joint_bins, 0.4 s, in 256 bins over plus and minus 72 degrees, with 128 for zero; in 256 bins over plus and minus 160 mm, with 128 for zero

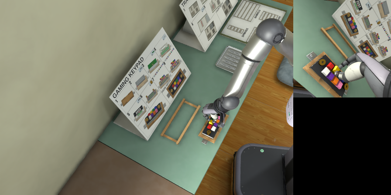R joints 142 -6 33 119 102 34 -58, 411 9 57, -20 9 -97, 90 -38 -22, 3, tips 13 29 104, 13 51 105, 5 38 53, -9 35 47. Torso joints 746. Base. Camera 462 664 1312, 17 -50 -85, -98 -16 -10

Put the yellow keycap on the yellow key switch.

127 127 128 128 128 128 130 0 128 128 128 128 128 128 128 128 128 128 128 128 128 128 128 128
